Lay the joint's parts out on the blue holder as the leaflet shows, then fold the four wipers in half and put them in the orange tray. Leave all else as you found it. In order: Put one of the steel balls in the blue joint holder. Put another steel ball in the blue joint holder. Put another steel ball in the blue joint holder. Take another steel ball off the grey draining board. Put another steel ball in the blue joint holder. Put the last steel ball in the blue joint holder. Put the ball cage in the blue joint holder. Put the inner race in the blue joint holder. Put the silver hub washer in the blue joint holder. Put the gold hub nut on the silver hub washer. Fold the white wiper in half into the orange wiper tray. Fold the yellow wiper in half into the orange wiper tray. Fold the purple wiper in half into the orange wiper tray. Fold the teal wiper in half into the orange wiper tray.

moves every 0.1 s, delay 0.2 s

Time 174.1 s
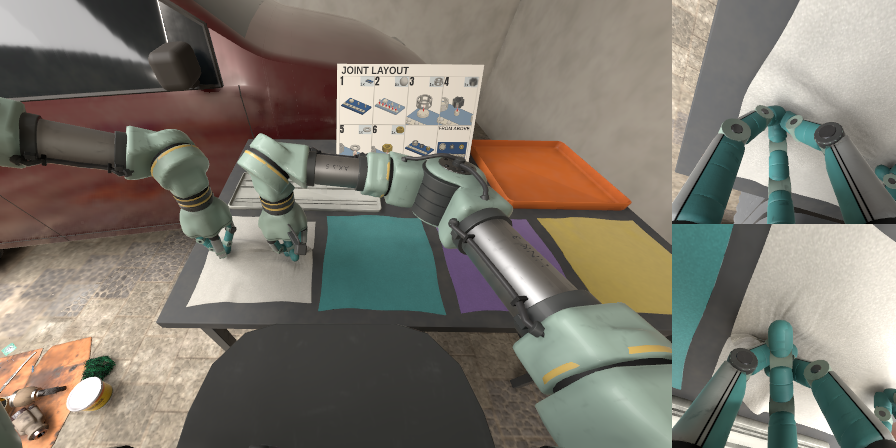C547 R475615335500600500400500500022t500506640i480499633m525483624e544561325 L437614336500600500550500586000t500503647i509499648m500492648e389520297 E500547

Rt500519487i482480482m509496494
Rt500525482i475477472m515492486
Ri478478473
Rt500517487i488482483m505500496
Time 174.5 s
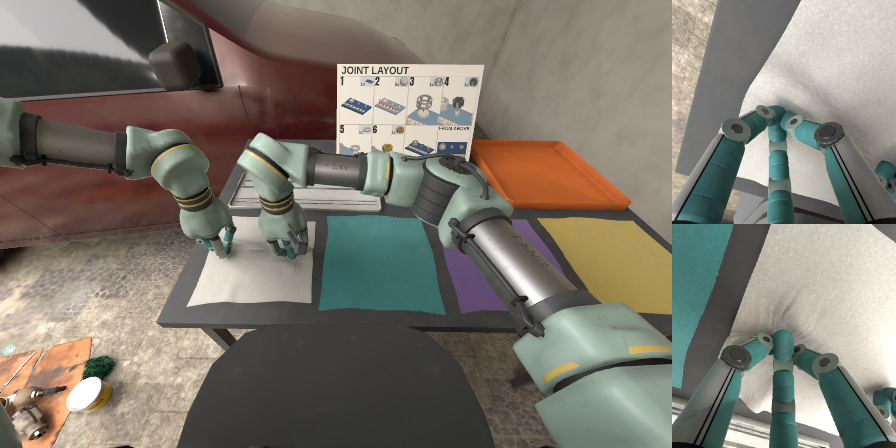C547 R475614335500600500400500500005t500496646i492504643m515490634e544561325 L437614336500600500550500586000t500503647i509499648m501492648e389520297 E500547

Rt500513490i493486489m499503504
Ri494486490m497504506
Rt500489507i524504514m470520525
Rm470519524
hold
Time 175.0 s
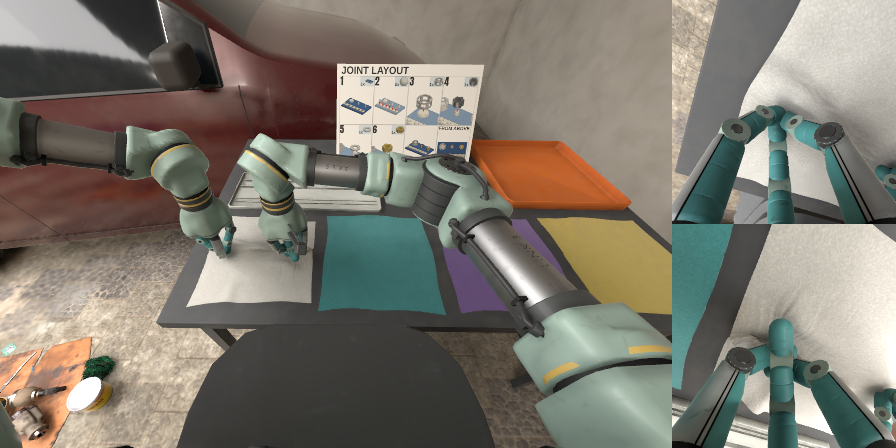C547 R475615335500600500400500500022t500506640i479499633m526483623e544561325 L437614336500600500550500586000t500503647i509499648m501492648e389520297 E500547

Rt500508495i498488496m495505506
Rt500519486i482480481m508496493
Rt500525481i476477473m514492486
Rt500524482m512494488
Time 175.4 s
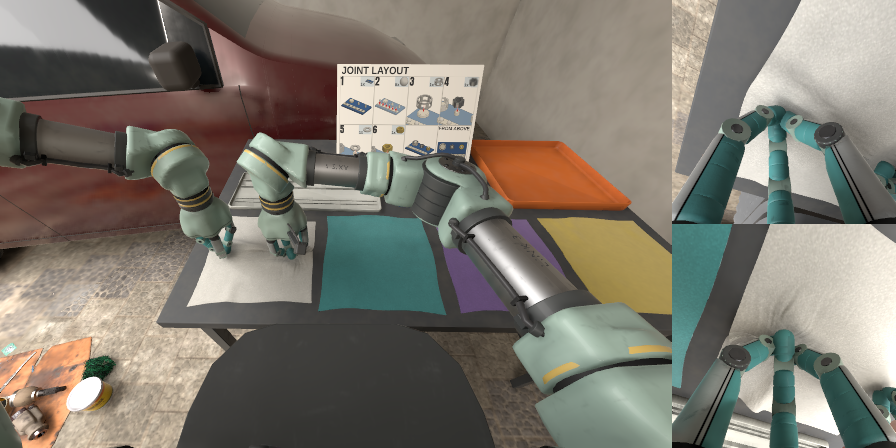C547 R475614335500600500400500500003t500496646i493505643m514492635e544561325 L437614336500600500550500586000t500503647i509499648m501492648e389520297 E500547

Rt500516488i489483484m505500497
Rt500512491i493485489m499503503
Rm498504504
Rt500488507i524503514m471519523
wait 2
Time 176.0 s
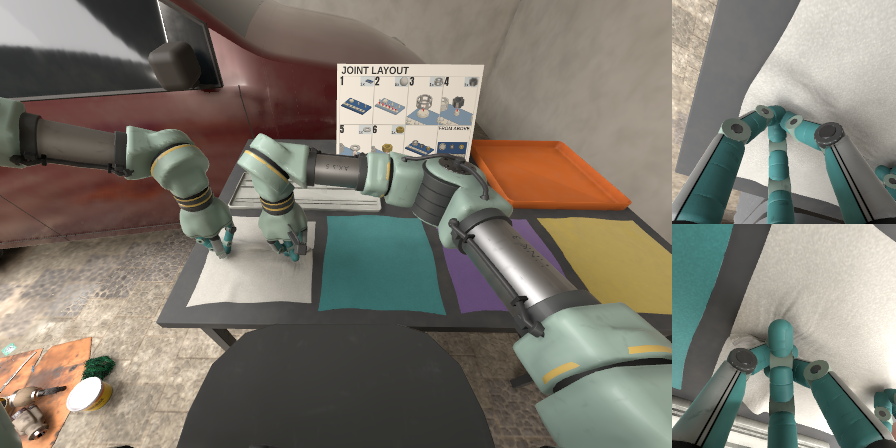C547 R475615335500600500400500500023t500506640i479499633m525483623e544561325 L437614336500600500550500586000t500503647i509499648m501492648e389520297 E500547

Rt500505497i502491500m493507509
Rt500517490i485482486m506498498
Rt500525482i476477473m515493487 Lm531526466
hold
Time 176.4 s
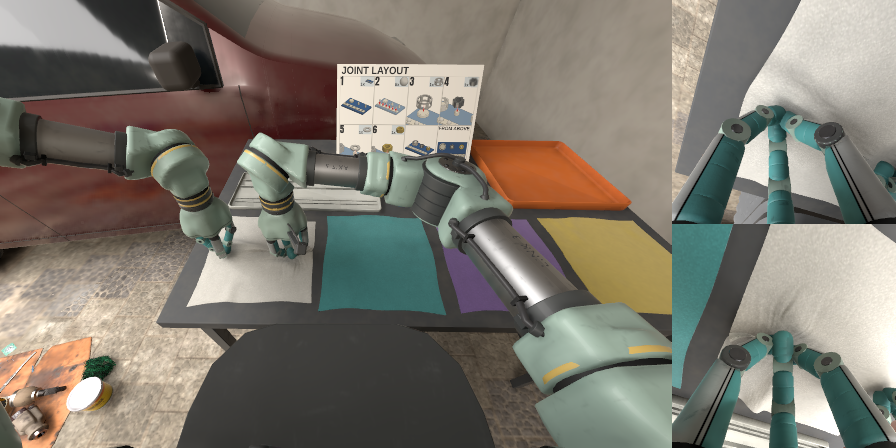C547 R475614335500600500400500500003t500495646i494505643m513491634e544561325 L437614336500600500550500586000t500503647i509499648m501492648e389520297 E500547

R501498499t500520485i485481479m508498492 L501498499
R501495499t500514490i492485488m500503502 L501495499t500471479
R501491499i493486489m498504504 L501492499
R501489499t500489506i524504514m471519524 L501489499
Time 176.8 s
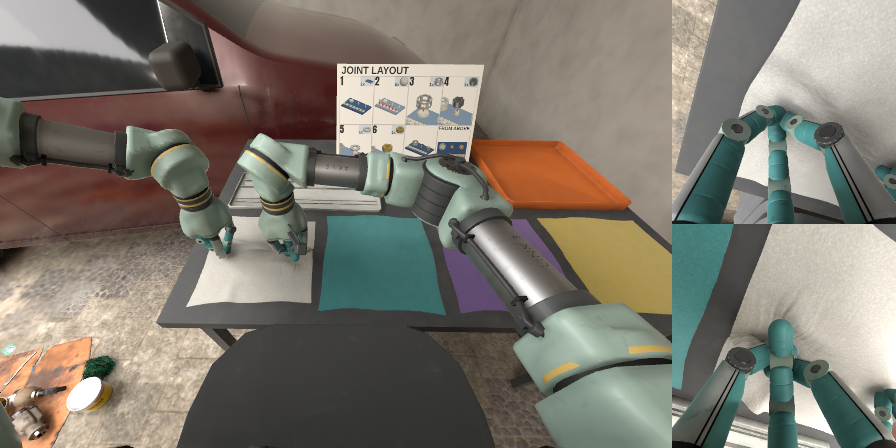C547 R475615335500600500400500500023t500506640i479498633m526482623e544561325 L437614336500600500550500586000t500503647i509499648m501492648e389520297 E500547

R501488499t500489506m471519524 L501488499
R501488499 L501488499
R501488499 L501488499t500501499i495498498m494506499
R501488499 L501488499t500502499i496498498
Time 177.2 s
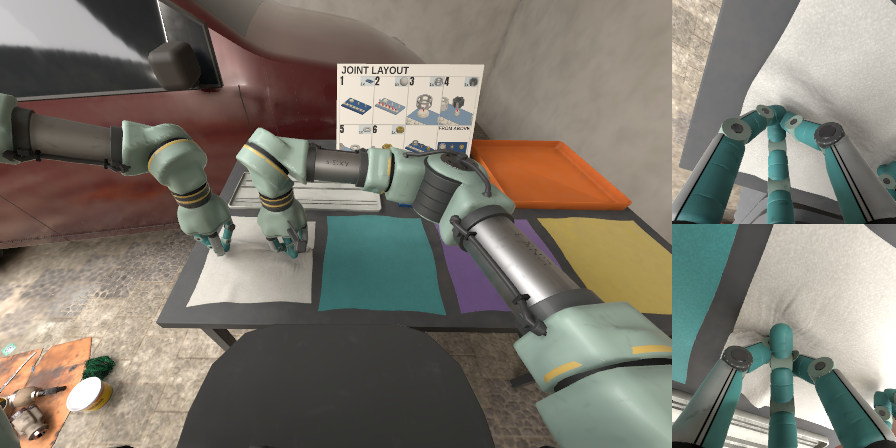C547 R475612335500600500400500500012t500501644i485502638m521486628e544559325 L437612336500600500550500586000t500503647i509499648m502492647e389519296 E500547

R501489499 L501489499t500502499i496498498
Lt500496497i491501496m502507496
L501495499i491502496
Rt500504498i499494498m487506509
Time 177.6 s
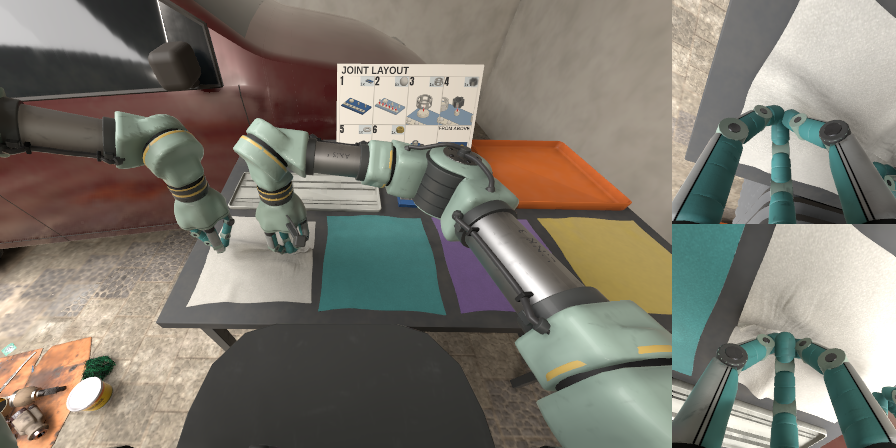C547 R475608335500600500400500500002t500493648i502507647m512494637e544557325 L437608336500600500551500586000t500507647i510497648m496494647e389517295 E500547

Rm487506508
hold
Ri498494498
Rt500505498m488505509
Li492501496
Lm503505497
Rt500504498m487505509 Lt500496497
Rt500503498i499494498
hold
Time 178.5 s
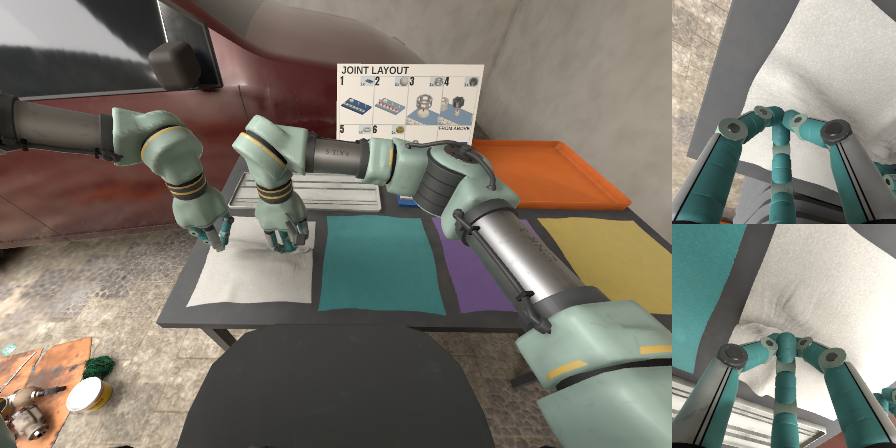C547 R475608335500600500400500500002t500493648i503507647m512495637e544556326 L437607336500600500550500586000t500506646i509497648m496494646e389516295 E500547

Rt500504498 Li493501497
Ri498494498m487505508
Lt500497498
hold
hold
hold
hold
hold
hold
hold
hold
hold
hold
hold
Lm503504498
Li493500497
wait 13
R501498498500497500500i498495498 L500498498500499500500t500497498i494500497
R501498498500493500500t500501498i501497498m484507509 L500498498500498500500t500501499i498498498m499502499
R502497498500488500500t500494499i508501499m478511510 L499498498500497500500t500509500i505494499m492498500
R503497497500485500500t500490499i512503499m474513510 L499498498500496500500t500513500i509491500m487495500
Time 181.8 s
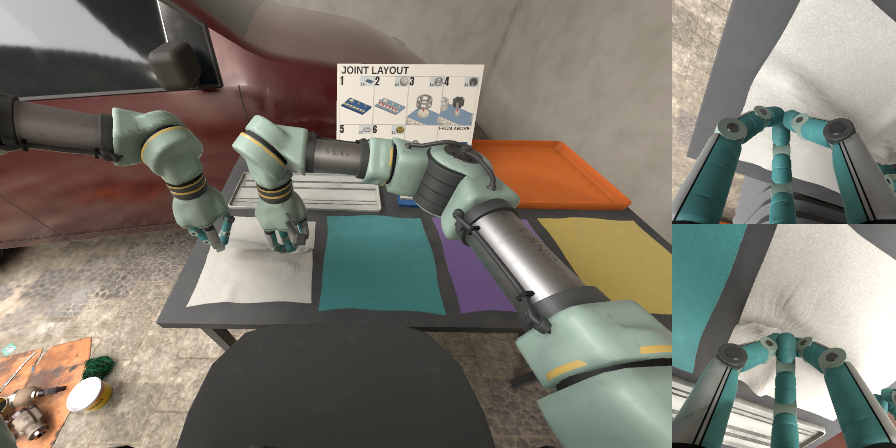C547 R475608335500600500400500498002t500493648i502507647m512495637e544556326 L437607336500600500550500587000t500507646i509497647m496494646e389516294 E500547

R504496497500481500500m475513510 L499498497500495500500
R504496496500479500500i506500500 L499497496500495501500i506496501m493497501
R504496496500477500500t500498500i504500500 L499497496500494501500i502499500
R504496496500476500500 L498496496500493500500t500500501i500501500
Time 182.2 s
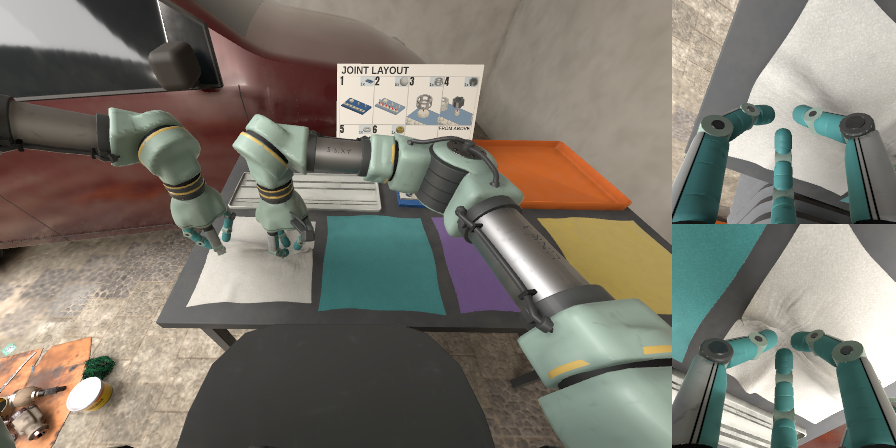C547 R476607334500600500402500481015t500483647i513509646m488507646e545555326 L437607335501600500546500589022t500519646i516489647m485490646e389516294 E500547

R504497496500476500500i501499500 L498496496500492500500t500499501
R504497496500476500500 L497496495500491500500i499501500
R504496496500477500500 L497496495500491500500t500499500m501501500
R504496497500477501500 L497496495500490500500
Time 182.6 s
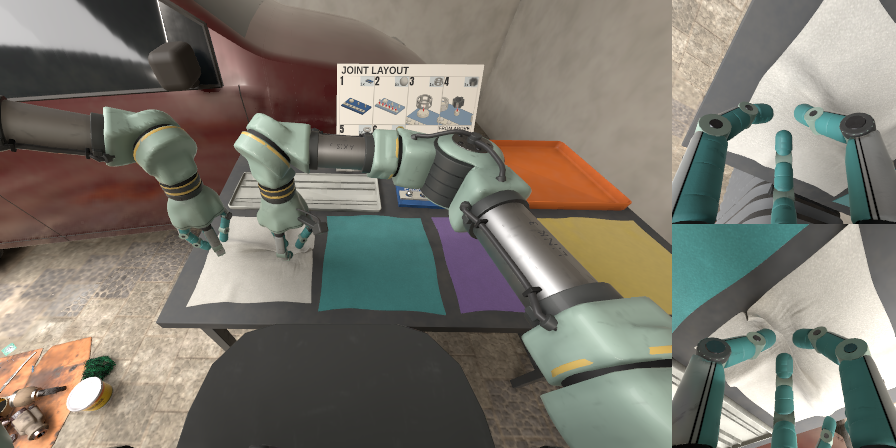C547 R477606333500600500411500455020t500482647i515509646m485509647e546552326 L436606334500600500539500592023t500519647i517490647m483490647e388516293 E500547

R505496496500477500500 L497496495500490500500t500499500i499501500
R505496496500476500500 L497496495500490501500
R504496496500476500500 L497496495501490501500e495503497
R504496496500476500500 L497496495501490500500
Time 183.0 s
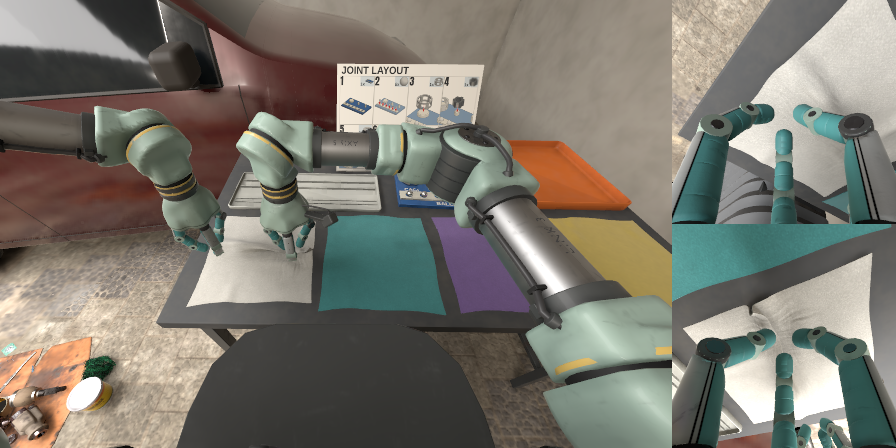C547 R478606332500600500424500435020t500482647i515509646m485509647e548550326 L435605333500600500529500596022t500519646i516490647m484491647e387515291 E500547

R504497496500476500500 L497496495500490500500
R504497496500476500500 L497497495500491500500
R504496496500477500500 L497496496500491500500
R504496496500477501500 L498497496500492500500
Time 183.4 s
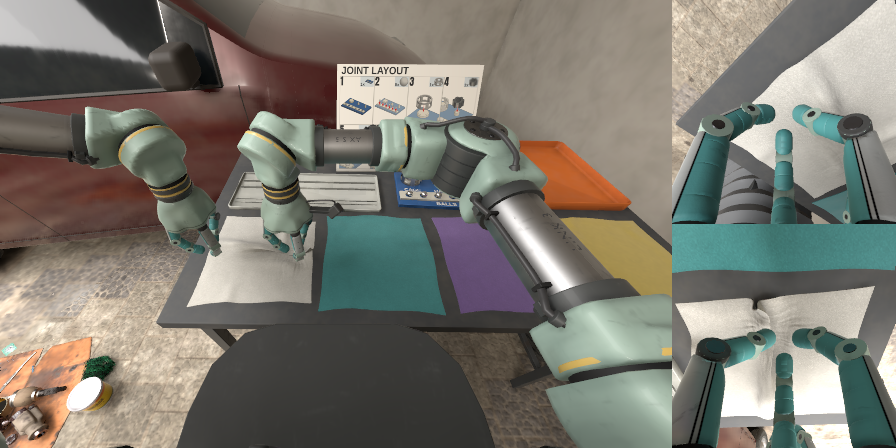C547 R479605331500600500448500415020t500482647i515509646m485509647e549547326 L433605332500600500517500599021t500518647i516491647m484491647e385516290 E500547

R504496496500477501500 L498497496500493500500
R505497496500477500500 L498497496500494500500
R505496497500478500500 L498497497500494501500
R504496497500480500500 L499497497500495501500
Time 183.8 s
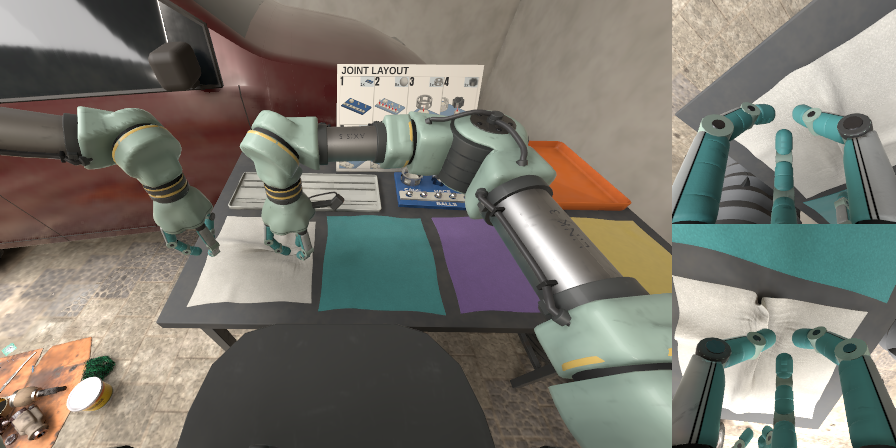C547 R480604330500600500472500404020t500482647i515509646m485509647e550545326 L432604330500600500508500600020t500518647i516491647m484491647e384516288 E500547

R503497497500483500500 L499498497500496500500
R502498497500487500500 L500498497500497500500
L500498498
hold
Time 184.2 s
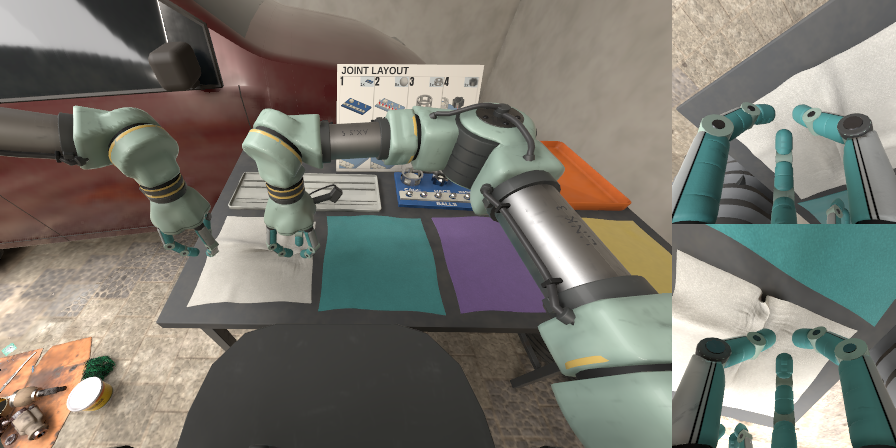C547 R481603330500600500493500400020t500482647i515509646m485509647e551542326 L431604330500600500502500600020t500518647i516491647m484491647e383516287 E500547

hold
hold
Lt500514500i494503500m506503500
Lt500522504
Lt500524504
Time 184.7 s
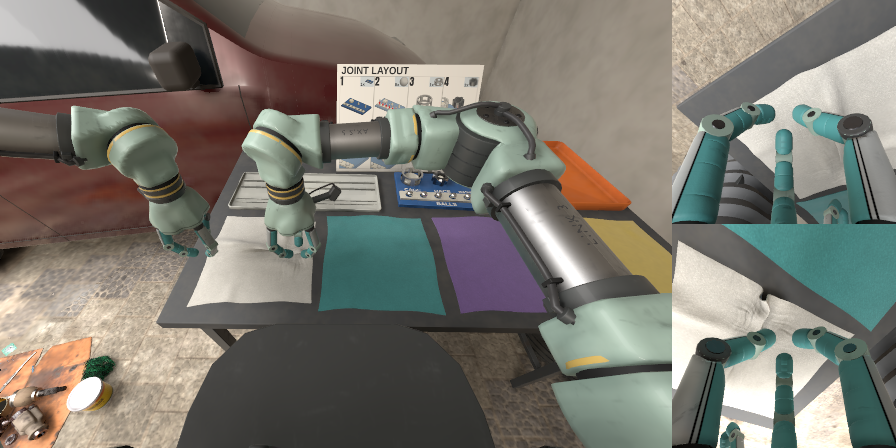C547 R481603329500600500499500400020t500482647i515509646m485509647e551542326 L431603330500600500501500600020t500518647i516491647m484491647e383516287 E500547

Lt500525501
Lt500520499
Lt500519497
Lt500514497
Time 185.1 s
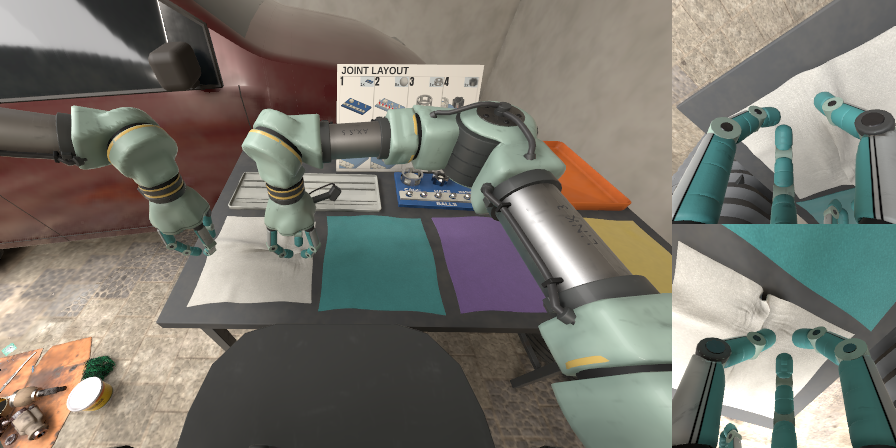C547 R481603329500600500499500400020t500482647i515509646m485509647e551542326 L431603330500600500501500600028t500541650i510493647m490494647e383516287 E500547

hold
hold
Rt500486500i495497500m505497500 Lt500501500
Rt500480503
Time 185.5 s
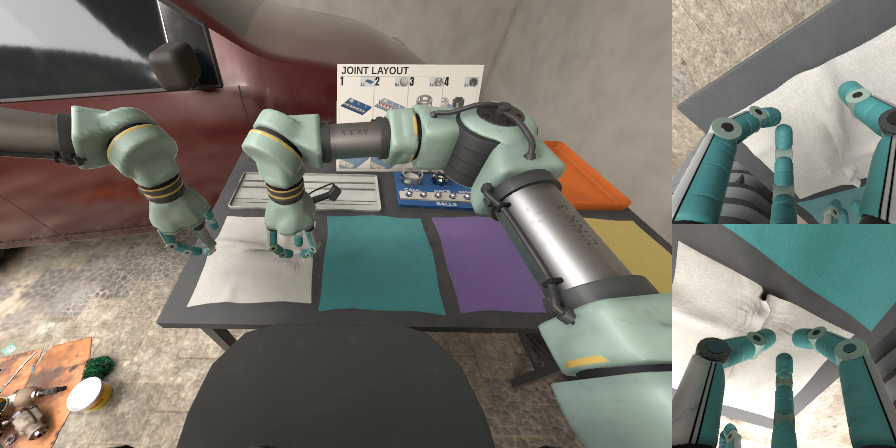C547 R481603329500600500499500400020t500482647i515509646m485509647e551542326 L431603330500600500501500600043t500565647i510494647m490494647e383516287 E500547

Rt500476504
Rt500475502
Rt500478499
Rt500481497
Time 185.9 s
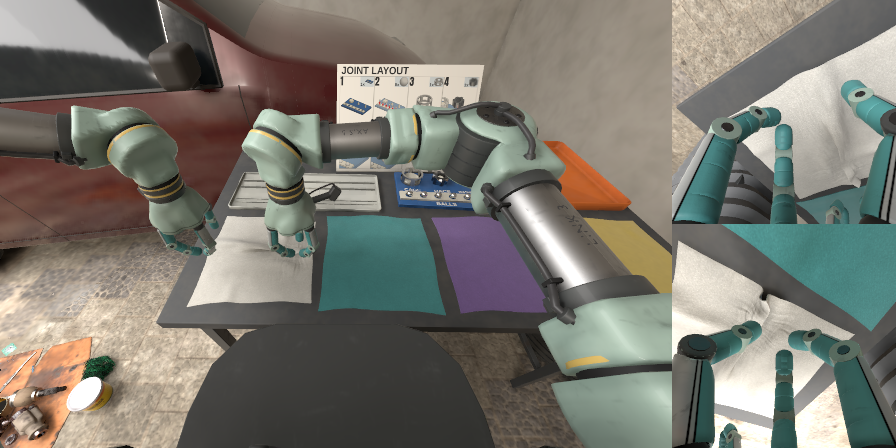C547 R481603329500600500499500400026t500464649i511507647m489507647e551542326 L431603330500600500501500600043t500566647i510494647m490494647e383516287 E500547

Rt500486497
hold
hold
Rt500521500
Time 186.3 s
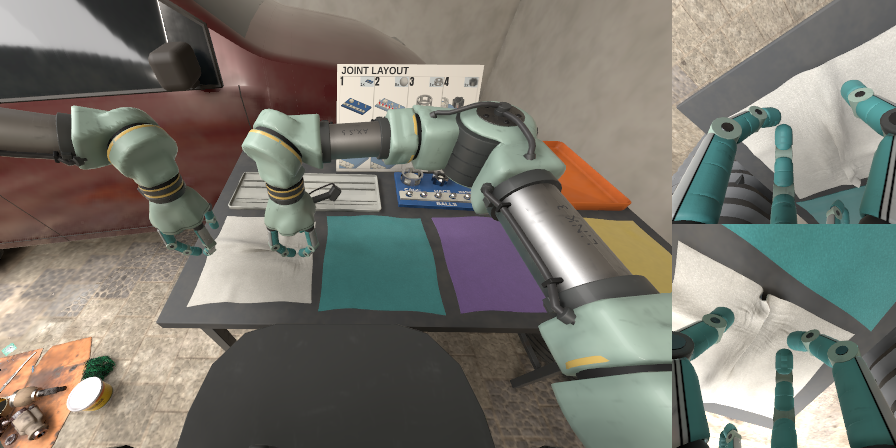C547 R481603329500600500499500400041t500439648i510506646m490506647e551542326 L431603330500600500501500600043t500566647i510494647m490494647e383516287 E500547

hold
hold
Rt500506499
hold
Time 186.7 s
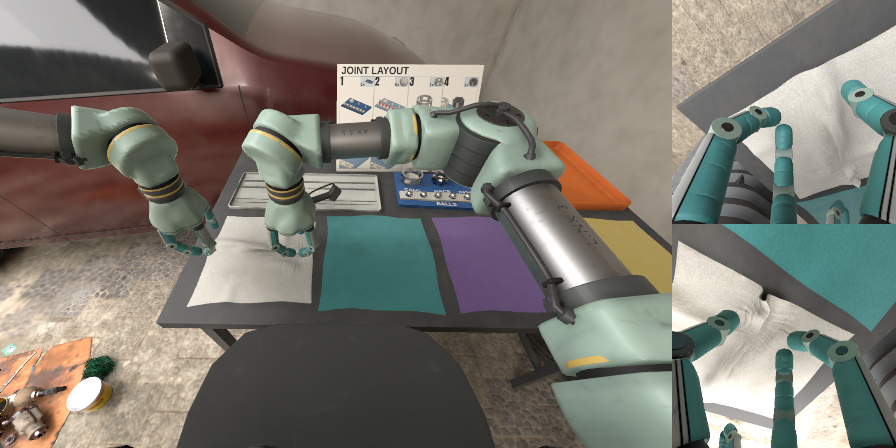C547 R481603329500600500499500400033t500451647i510506646m490506647e551542326 L431603330500600500501500600043t500566647i510494647m490494647e383516287 E500547

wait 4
R502501499 L502501499
R502505499 L503505498
R503509500501499500500 L504509498
R502512500 L505512497
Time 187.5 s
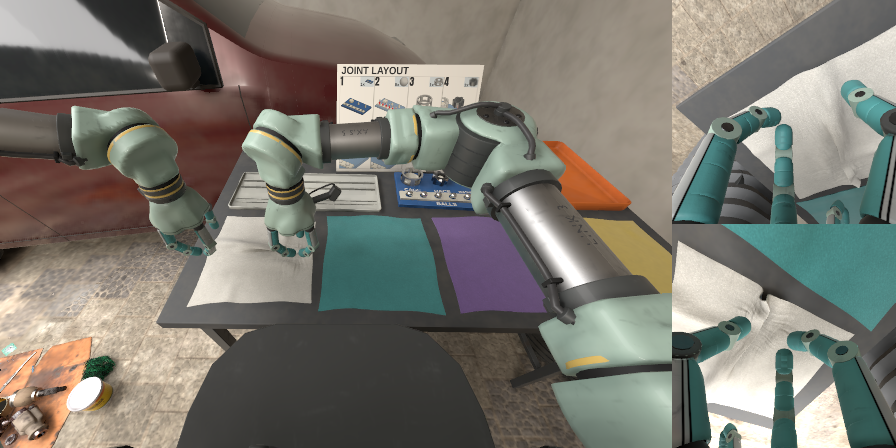C547 R481603329500600500499500400029t500457647i510506646m490506647e551542326 L431604330500600500501500600043t500566647i510494647m490494647e383516287 E500547

R503514500 L505513498
R502514500 L505513498
R502513500 L504513498
R501513500 L503513498
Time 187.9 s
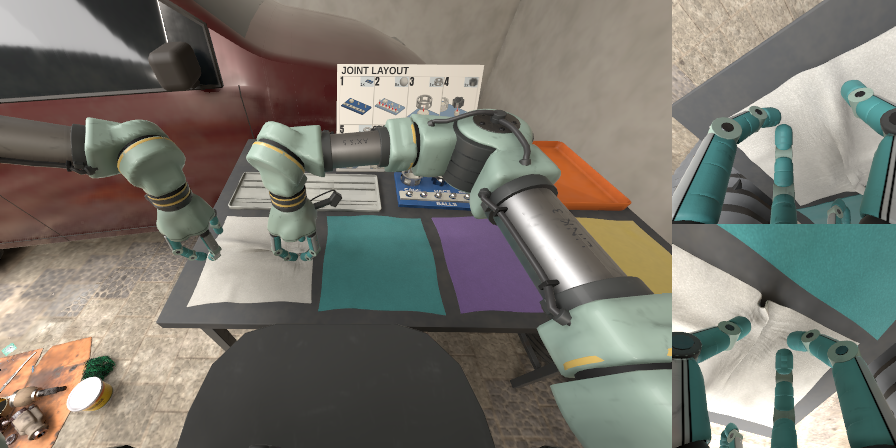C547 R481607330500600500500500400029t500457647i510506646m490506647e552545326 L432607329500600500501500600043t500566647i510494647m490494647e384517289 E500547

R501511499e500515501 L501511499
R501510499e500513500 L501510499e500509505
R501507499 L501507500
R501506499 L501506499
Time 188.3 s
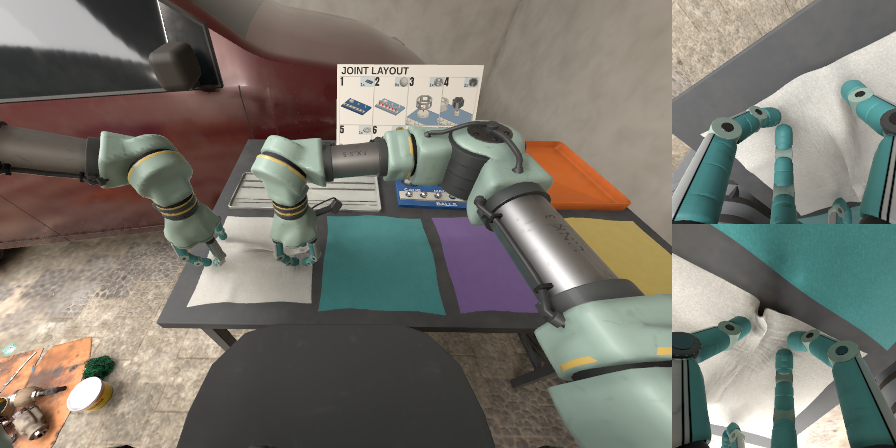C547 R482613330500600500500500400029t500457647i510506646m490506647e552548326 L433613329500600500501500600043t500566647i510494647m490494647e384520291 E500547

hold
hold
hold
hold
hold
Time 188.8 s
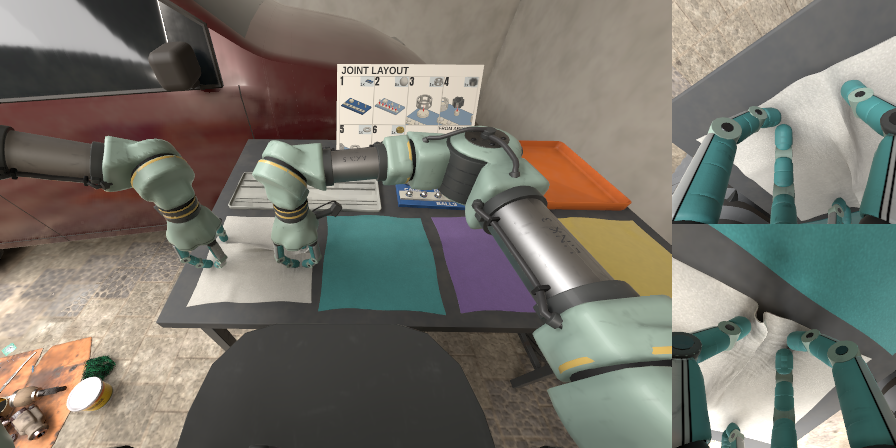C547 R482614330500600501500501400029t500457647i510506646m490506647e552550327 L433614329500600500501500600043t500566647i510494647m490494647e384521292 E500547

R501500500
hold
hold
Lt500485500
Lt500476500
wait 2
R501500499
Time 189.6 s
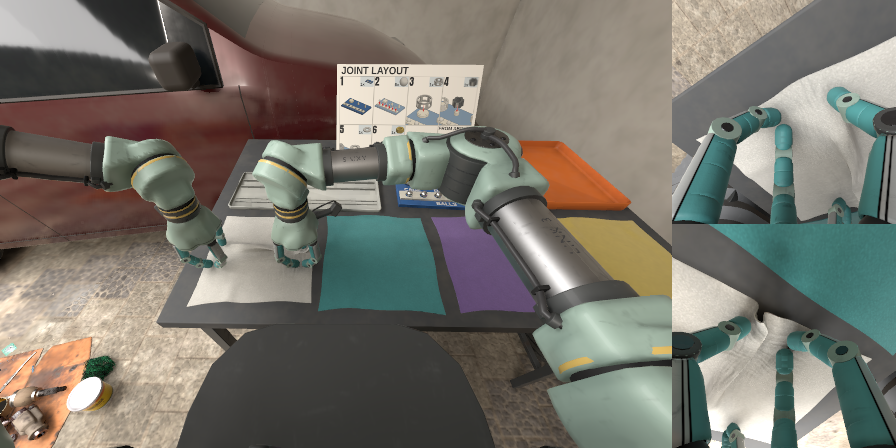C547 R482614330500600500500500400029t500457647i510506646m490507647e552550327 L433614329500600500501500600035t500553647i510494647m490494647e384521292 E500547

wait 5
R501501499 L501501499
hold
R501502500 L501502499
R501502500
hold
hold
Lt500492500
hold
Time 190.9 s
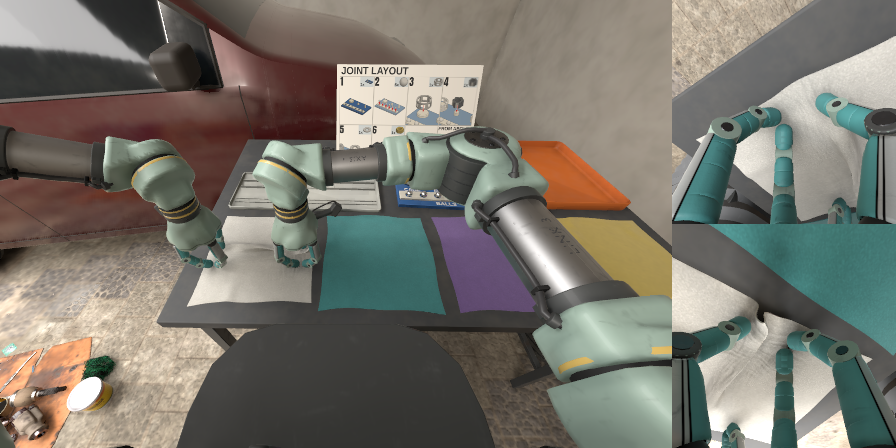C547 R481615330500600500500500400029t500457647i511506646m490506647e552551327 L433614329500600500501500600027t500542647i510494647m490494647e384521293 E500547

hold
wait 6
L500501500499500500500
L501500500497500500500
L501500500496500500500
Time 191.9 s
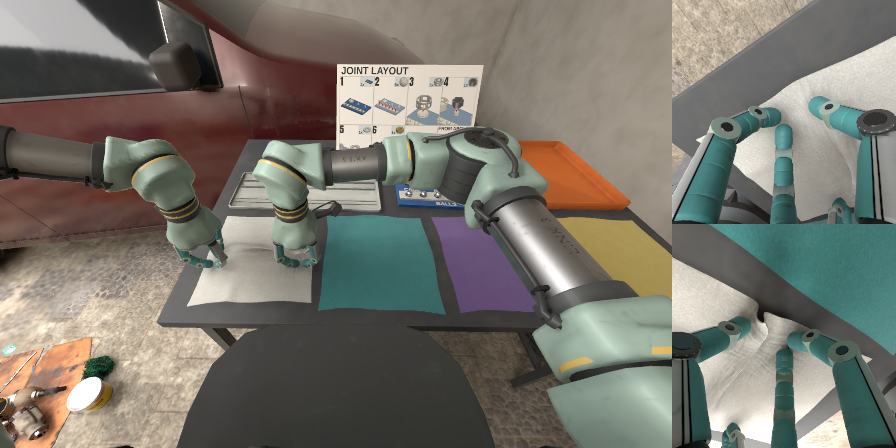C547 R481615330500600500500500400029t500457647i511506646m490506647e551551327 L433614330500600500501500600023t500535647i510494647m490494647e384521293 E500547

L501500499496500500500
hold
L501500498498500500500
hold
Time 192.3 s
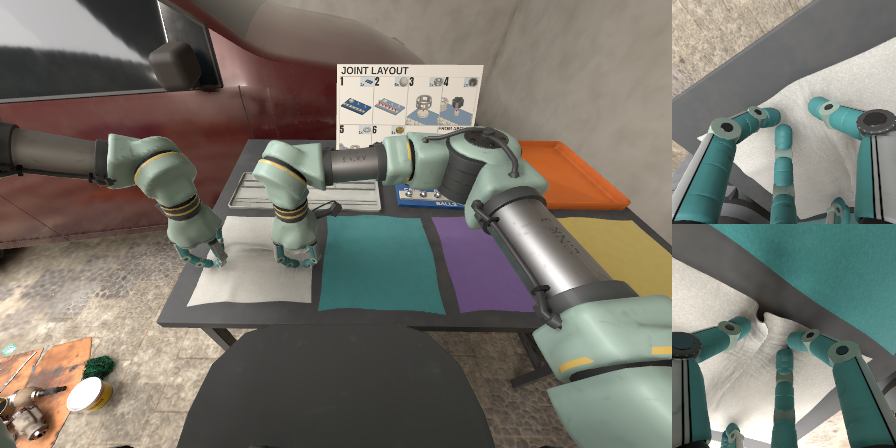C547 R481614330500600500500500400029t500457647i511506646m490507647e551551327 L433614330500600497501503600023t500534647i510493647m490494647e385521293 E500547

hold
hold
Lt500490500
hold
hold
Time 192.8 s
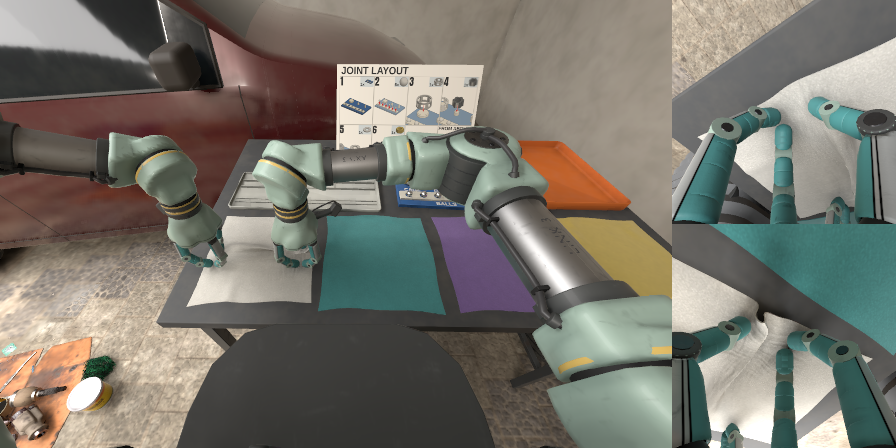C547 R481614330500600500500500400029t500457647i511506646m490507647e552550327 L433614330500600496501504600023t500534647i510493647m490494647e385521293 E500547

Lt500494499
hold
hold
hold
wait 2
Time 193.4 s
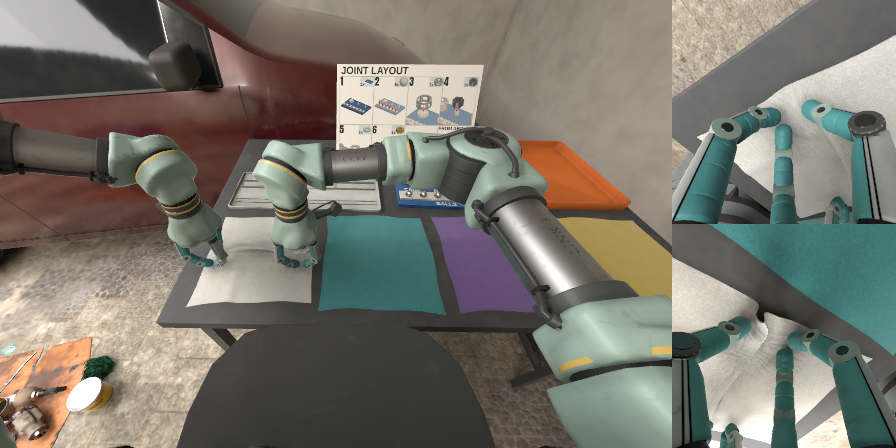C547 R481614330500600500500500400029t500457647i511506646m490507647e551550327 L433614330500600496501504600018t500528647i510494647m490494647e385521293 E500547

L500501497500500500500
L500500497502500500500
L500500497504500500500
L500500497504500500500
L501500498503500500500
L501499498502500500500i501500500
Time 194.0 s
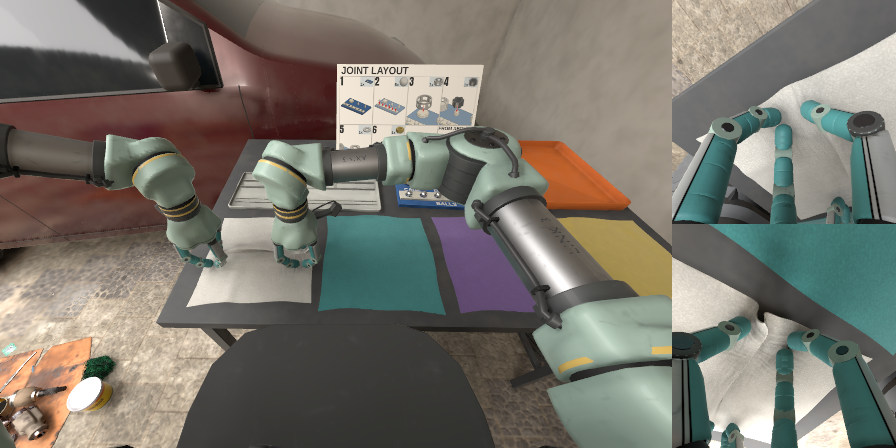C547 R481614330500600500500500400029t500457647i511506646m490507647e551550327 L433614330500600499501501600017t500526647i509494647m490494647e384521293 E500547

hold
hold
hold
hold
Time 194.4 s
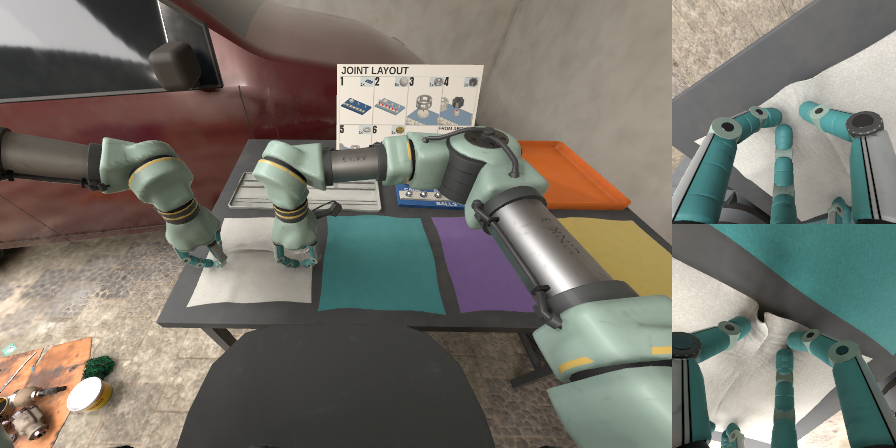C547 R482614330500600500500500400029t500457647i511506646m490507647e552550327 L433614329500600502501498600016t500525647i510494646m490494647e384521292 E500547

hold
L501500499
L500500499
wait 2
Lt500518500
hold
Lt500518500
Lt500511500
hold
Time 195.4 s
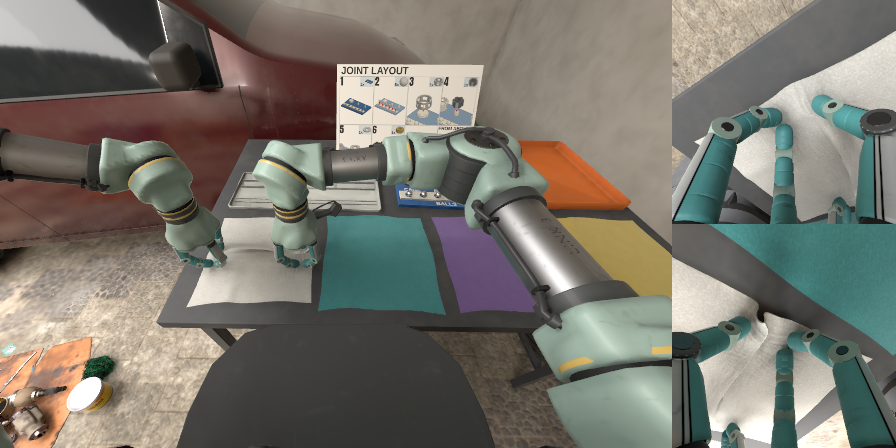C547 R481614330500600500500500400029t500457647i511506646m490507647e551551327 L433614329500600502501498600024t500538647i509495646m490495647e383521292 E500547

hold
hold
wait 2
R501502499499500500500 L501500500498500500500
R501501500497500500500 L501500500497500500500
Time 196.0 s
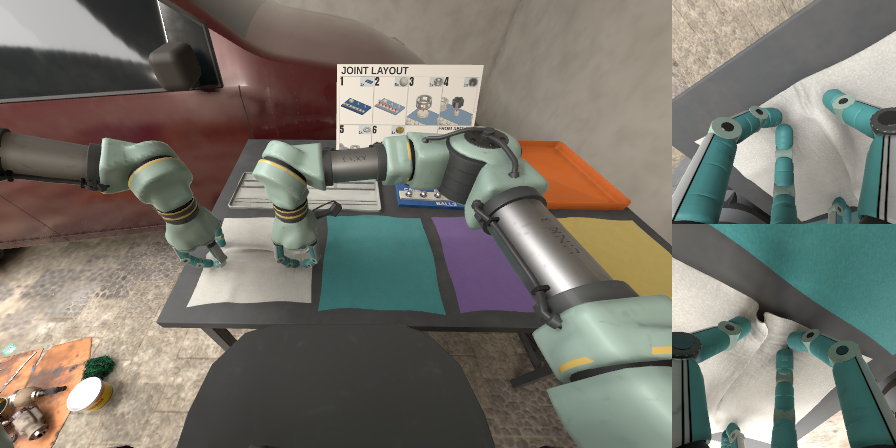C547 R481614330500600500500500400029t500457647i511506646m490507647e551551327 L433614329500600502501498600031t500549647i509495646m490495647e383521292 E500547

R501501500496500500500 L501500500496500500500
R501500500496500500500 L500500500496500501500
hold
hold
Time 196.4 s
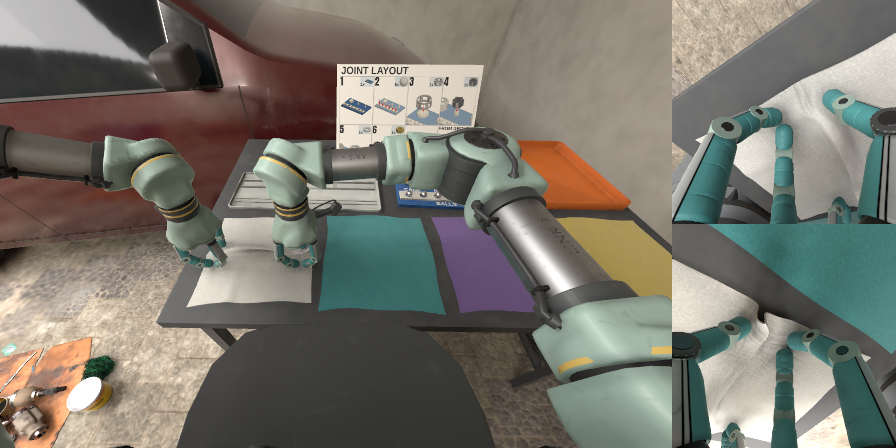C547 R481614330500600498500498400029t500457646i511506646m490507647e551551327 L433614329500600499501501600031t500548647i510495646m490494647e384521292 E500547

L500501499498499500500
hold
hold
L500501499499500500500
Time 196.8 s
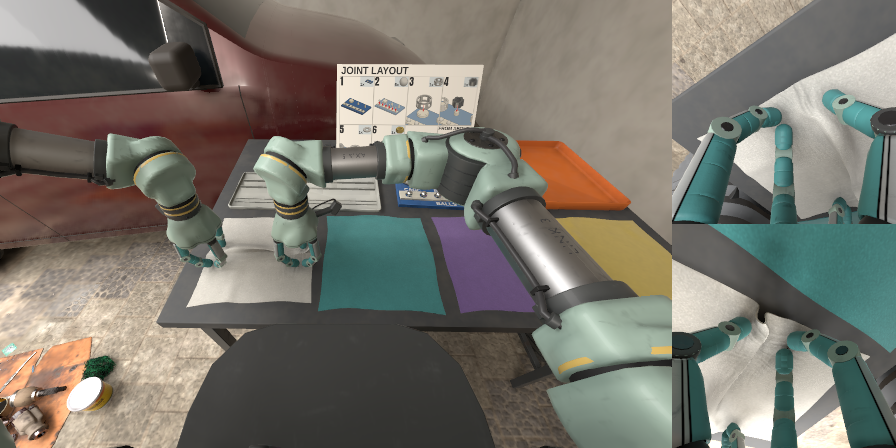C547 R481614330500600496500496400028t500458646i510506646m490506647e551551327 L433614329500600497501503600032t500548647i510494646m490494647e385521293 E500547

hold
Lt500482500
hold
Lt500481500
R501501498 Lt500485499
Lt500489499
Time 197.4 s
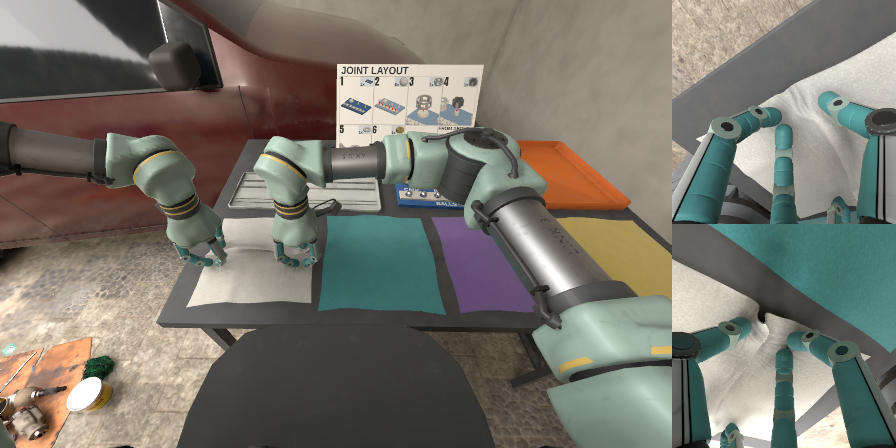C547 R481614330500600496500496400028t500458646i510506646m490506647e551551327 L433614330500600497501503600027t500541648i510494646m490494647e385521293 E500547

hold
hold
hold
hold
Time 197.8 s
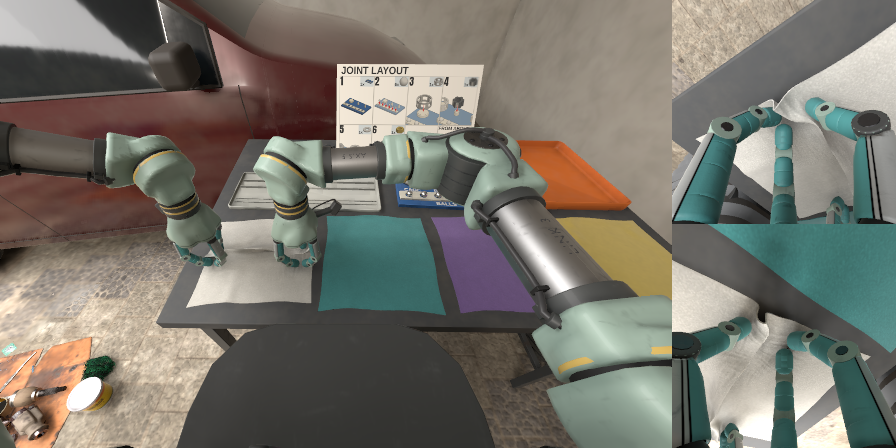C547 R481614330500600497500497400028t500458646i510506646m490506647e551551326 L433614330500600497501503600020t500532648i510494646m490494647e385521293 E500547

hold
Rt500516501
hold
Rt500515500
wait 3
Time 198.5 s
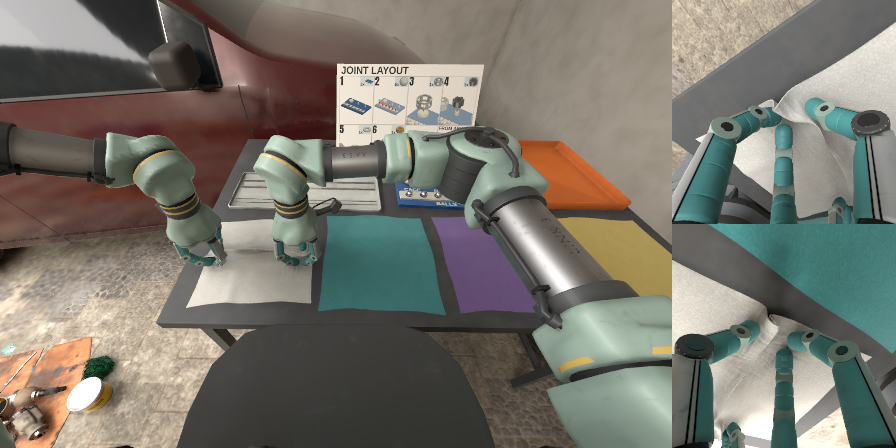C547 R481614331500600497500497400023t500466648i510506646m490506647e551550326 L433614330500600497501503600020t500531648i510494646m490494647e385521292 E500547

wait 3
R501502496
hold
hold
Lt500489502
hold
Lt500487501
Lt500482497
L500504494t500480495
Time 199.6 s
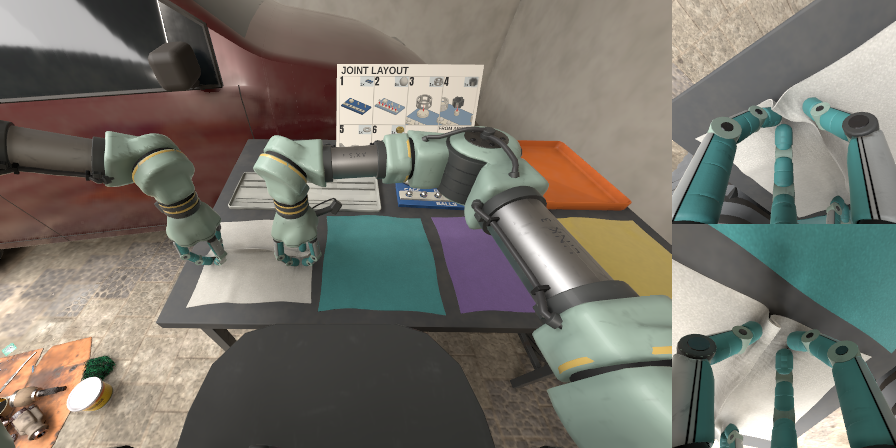C547 R481614331500600497500497400021t500468648i510506646m490506647e551550326 L433613330500600498501502600019t500529651i510494646m490494647e385521292 E500547

hold
Lt500489497
hold
hold
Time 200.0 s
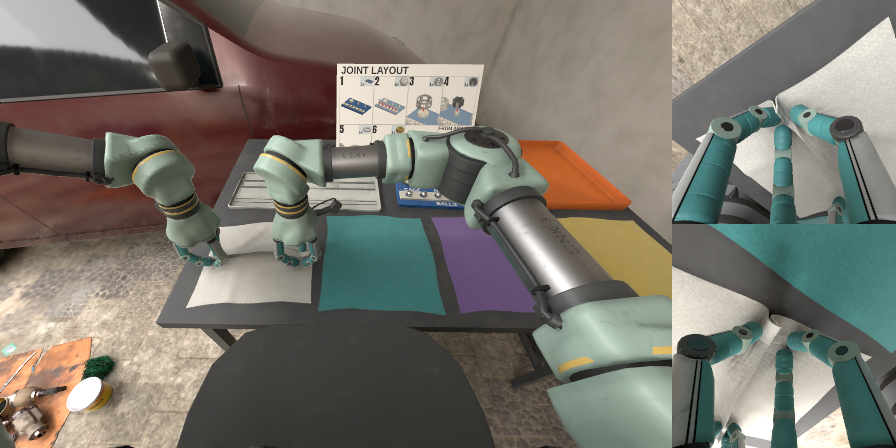C547 R481614331500600497500497400021t500468648i510506646m490506647e551550326 L433614330500600497501503600011t500515649i510494646m489492648e385521292 E500547

hold
Rt500511502
hold
R501502496t500512501
Rt500518497
Rt500520496
